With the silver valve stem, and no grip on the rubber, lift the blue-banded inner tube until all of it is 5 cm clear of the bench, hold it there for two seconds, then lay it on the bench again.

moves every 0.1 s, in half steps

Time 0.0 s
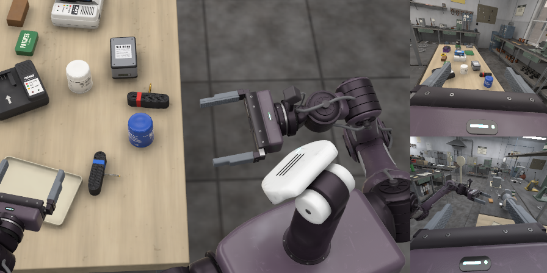C556 R512763430402507480479480596110e606822466 L425803433521507598598496479110e458836322

R504498499500500500460 L504498499
R500514506500502497460e519504496
R491536517499504496460e540510490
R483558529498506491500e538524482
R477576540496508487500
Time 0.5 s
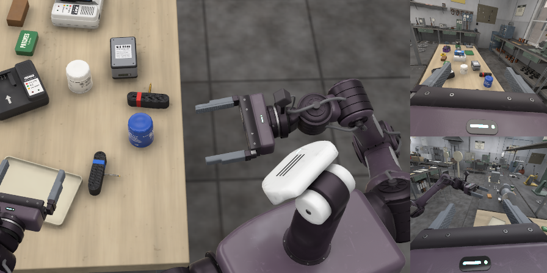C556 R508773434402512484482482597090e612824464 L425803433521507598598496479110e458837322

R473586544496508484460 L501498499
R471588543496508484460
R471588543495508486468
R471588543495510486500
R471588543498510486500
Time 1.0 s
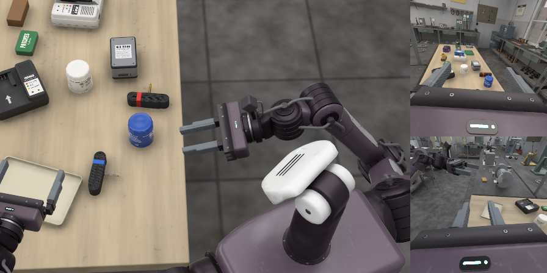C556 R499797447404526491488488599036e616833457 L425803433521507598598496479110e458836322

R471588543498510486500e497524479
R470588541496510484500e491522481
R470586538496508484500e489518485
R472586540496508484500
R470588541495510486500
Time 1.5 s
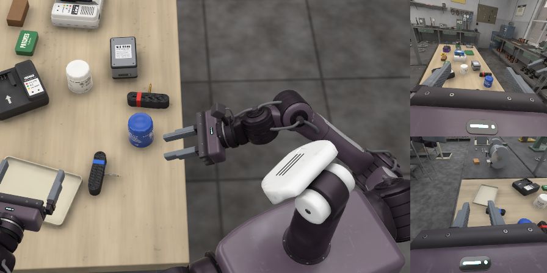C556 R490822459408539497494493600036e615838453 L425803433521507598598496479110e458836322

R467586538496510487500
R467586538498510486500
R466586537496510484500
R467586536495510486500e465510494
R466586534496508487500e462510494
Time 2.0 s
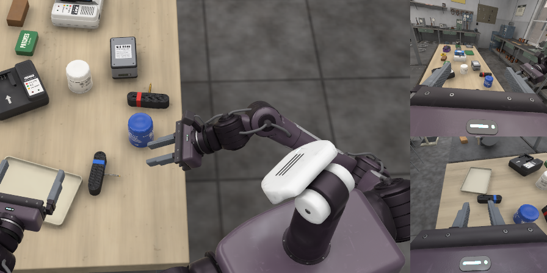C556 R480847469414552503502497600036e608841451 L425803433521507598598496479110e458836322

R463586534498508486500e459504497
R462584532498510486500
R458582528498510486500
R459576524496510487500
R462566518496508487500
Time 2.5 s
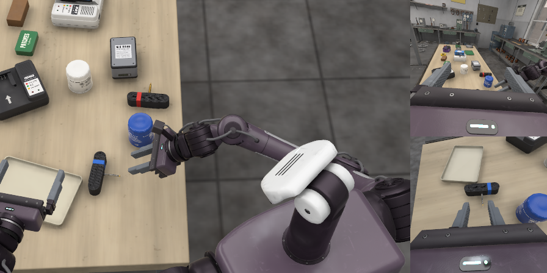C556 R468870477423563508510500600036e596841450 L425803433521507598598496479110e458836322

R468552513499506490500
R476538509499506493500
R486520505
R494506500
hold
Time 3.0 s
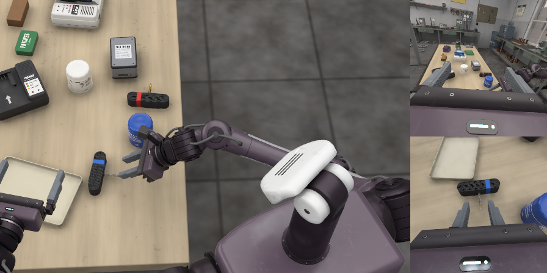C556 R463878479426567510513500599036e588839450 L425803433521507598598496479110e458836322

hold
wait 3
R504496499
hold
R504496499
hold
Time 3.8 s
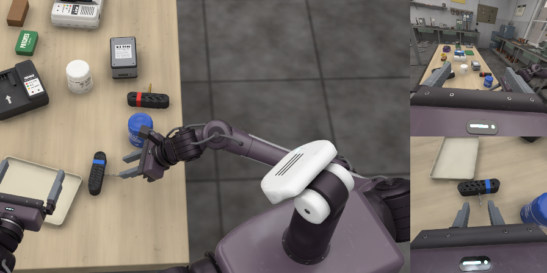C556 R463877479426567510513500599036e588839450 L425803433521507598598496479110e458836322

hold
R487520504
R470542509500498500500e458494493
R464544506500496500500e452492490
R470536503
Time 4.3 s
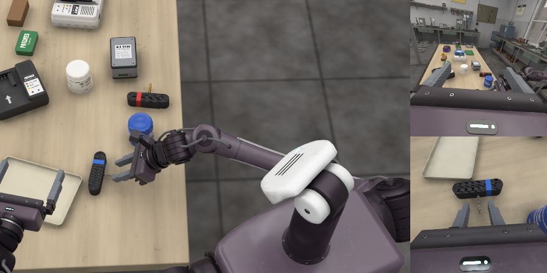C556 R457886480426567508511500599036e582838449 L425803433521507598598496479110e458836322

R480526502
R489516502
R497506500
R500502497
hold
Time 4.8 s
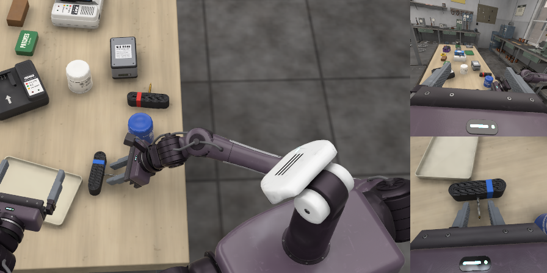C556 R454889481426567508511500599036e577837448 L425803433521507598598496479110e458836322

hold
R503498500500498500464
hold
hold
hold
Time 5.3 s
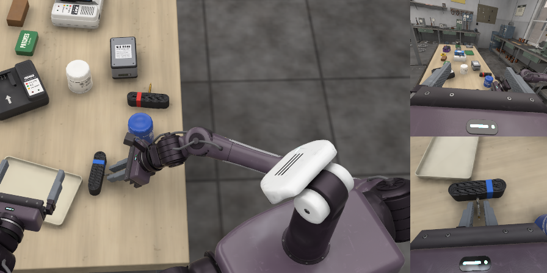C556 R454889481426567508510500599012e577837448 L425803433521507598598496479110e458836322

R503496497
hold
R504496499
R501478499501500504500
R500454500500500508500
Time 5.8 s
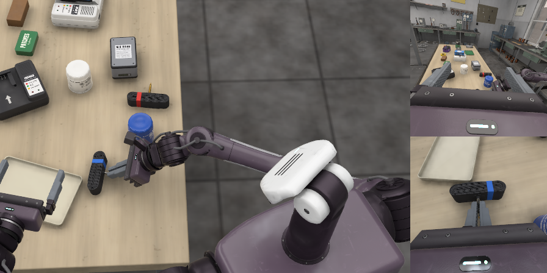C556 R454886481425565508510500599004e578837449 L425803433521507598598496479110e458836322

R500424500501500513500
R501406499502502517500
R501414499501500516500e514502503
R501434499502500511500
R500462500501500507500
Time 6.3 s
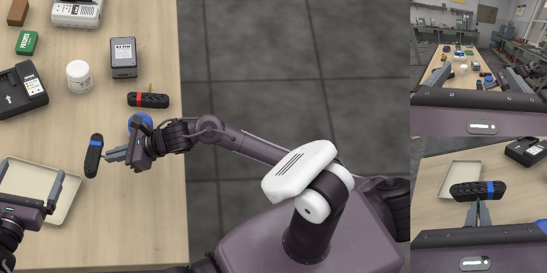C556 R454866480418556509511500599004e583837450 L425803433521507598598496479110e458836322

hold
hold
hold
hold
hold
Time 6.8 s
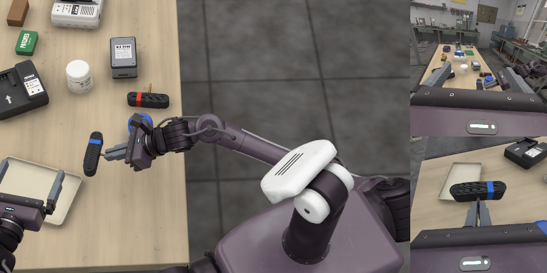C556 R453866481417556509511500599004e583837450 L425803433521507598598496479110e458836322

hold
hold
hold
hold
hold
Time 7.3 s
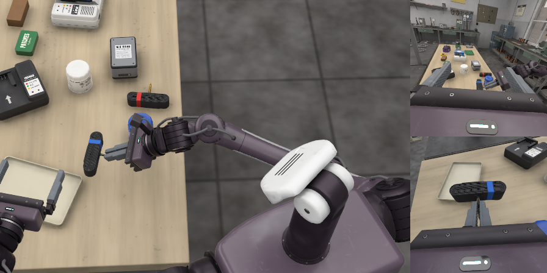C556 R453866481417556509511500599004e583837450 L425803433521507598598496479110e458836322

hold
hold
hold
hold
hold
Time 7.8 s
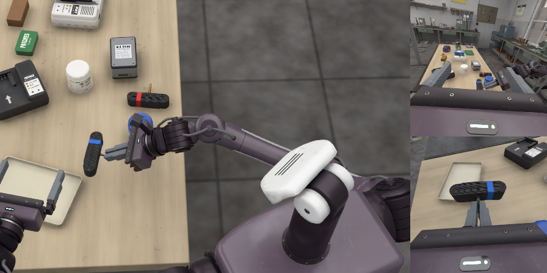C556 R453866481417556509511500599004e583837450 L425803433521507598598496479110e458836322

hold
hold
hold
hold
hold
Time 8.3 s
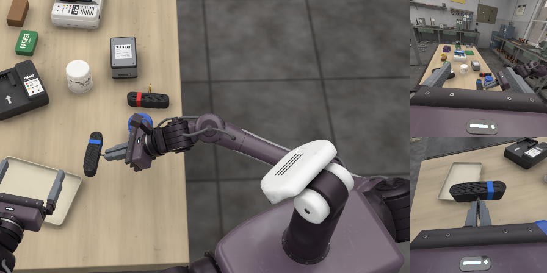C556 R453866481417556509511500599004e583837450 L425803433521507598598496479110e458836322

hold
hold
hold
R503500497
R503520497500500497500
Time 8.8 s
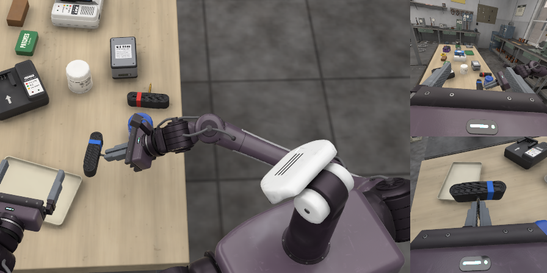C556 R453867481418556509511500599004e583837450 L425803433521507598598496479110e458836322

R504544499499500493500
R504564499498500489500
R504574499499500487500
R504566499500500489500
R506552497499500490500
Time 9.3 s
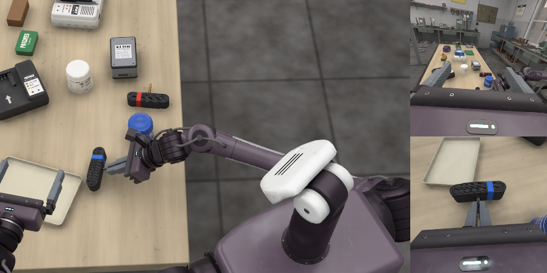C556 R454883481424564508511500599004e579837449 L425803433521507598598496479110e458836322

R504532496
R504518499500500497500
R504508499
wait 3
R503498500500500500540
R503498500500500500540
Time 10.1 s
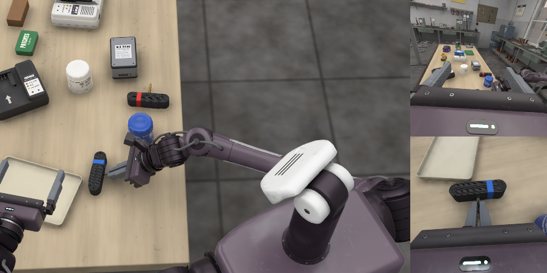C556 R454889481426567508511500599004e578836449 L425803433521507598598496479110e458836322

R501496499500500500540
R501498499500500500540
R503498500500500500539
hold
hold
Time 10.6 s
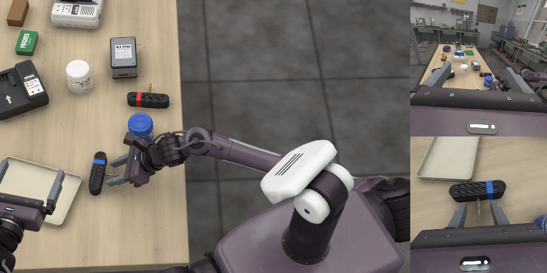C556 R454889481426567508511500599050e577836449 L425803433521507598598496479110e458836322

R503498497
R511490498e504508496
R526474495
R541454495
R553432495
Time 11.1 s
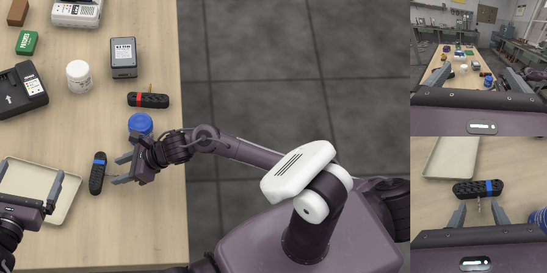C556 R459883480426567508511500599050e583839450 L425803433521507598598496479110e458837322

R556418492
R553412492
R546418493e525494512
R536430494e514494509
R524452497
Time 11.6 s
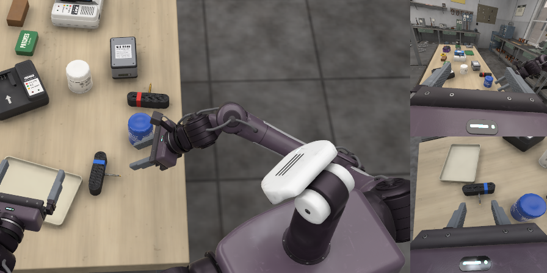C556 R471862479426567508511500599050e593838453 L425803433521507598598496479110e458836322

hold
hold
hold
hold
hold
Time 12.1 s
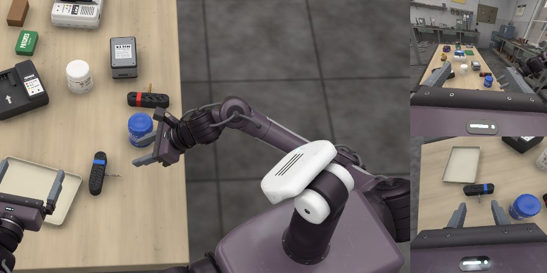C556 R472860479426567508511500599050e594838454 L425803433521507598598496479110e458836322

hold
hold
hold
hold
hold
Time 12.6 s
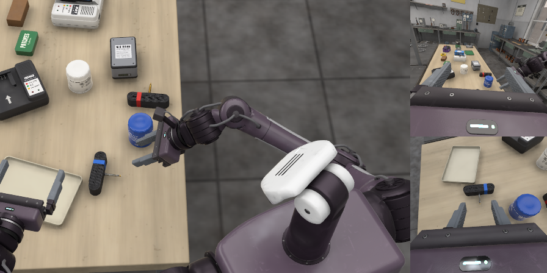C556 R473860479426567508511500599050e593838454 L425803433521507598598496479110e458836322

hold
hold
hold
hold
hold
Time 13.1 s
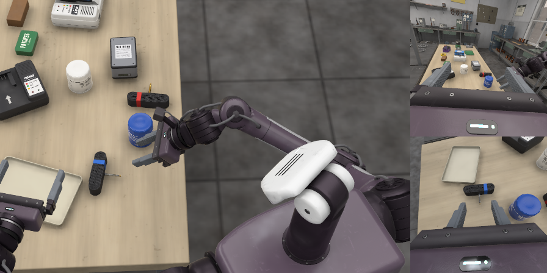C556 R472860479426567508511500599050e593838454 L425803433521507598598496479110e458836322

hold
hold
hold
hold
hold
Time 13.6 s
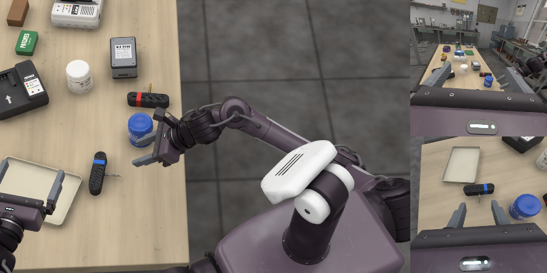C556 R472860479426567508511500599050e593838454 L425803433521507598598496479110e458836322

done
